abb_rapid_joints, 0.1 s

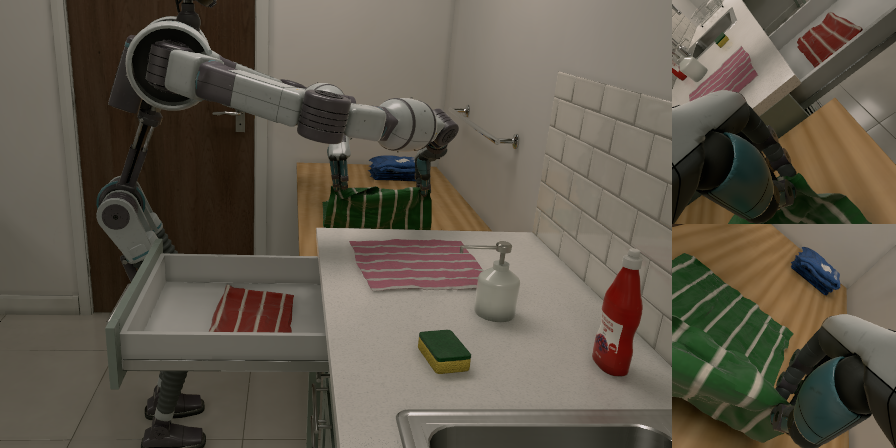R joints 97 44 -87 76 111 -57 -59, 812 -198 953, 7 -2 -100, 18 98 -1, 0, tips 23 50 152, 30 70 154, 6 70 153. L joints 87 25 -81 110 79 -59 -21, 540 -165 967, 9 -2 -100, 16 99 -1, 0, tips 21 -51 151, 29 -70 154, 6 -67 153. Torso joints 508. Base. Camera 95 -2014 1503, 22 92 -33, 98 -22 5
T_ROB_R: MoveAbsJ [96.8,43.7,-87.2,76.1,111.2,-56.7,-59.0], vmax, fine, tool0;
T_ROB_R: g_MoveTo 0.1;
T_ROB_R: Set_thumb [22.9,49.6,151.6];
T_ROB_R: Set_index [29.9,70.1,153.6];
T_ROB_R: Set_middle [5.7,70.1,153.2];
T_ROB_L: MoveAbsJ [87.2,25.1,-81.1,109.6,78.7,-58.8,-20.8], vmax, fine, tool0;
T_ROB_L: g_MoveTo 0.0;
T_ROB_L: Set_thumb [21.5,-51.2,151.4];
T_ROB_L: Set_index [29.3,-69.8,153.6];
T_ROB_L: Set_middle [5.8,-67.4,152.6];
Set_torso [508.4];
Set_base [0.0,0.0,0.0];

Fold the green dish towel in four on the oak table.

T_ROB_R: MoveAbsJ [96.0,44.7,-87.2,75.0,112.8,-57.5,-61.3], vmax, fine, tool0;
T_ROB_R: g_MoveTo 0.0;
T_ROB_R: Set_thumb [22.8,55.6,149.5];
T_ROB_R: Set_index [29.7,65.5,152.2];
T_ROB_R: Set_middle [5.8,68.7,152.5];
T_ROB_L: MoveAbsJ [86.5,22.4,-82.1,107.8,77.1,-58.4,-19.6], vmax, fine, tool0;
T_ROB_L: Set_thumb [22.8,-57.2,149.5];
T_ROB_L: Set_index [29.2,-64.3,151.6];
T_ROB_L: Set_middle [5.8,-67.7,152.3];
Set_torso [507.5];
Set_base [-0.1,0.0,0.0];
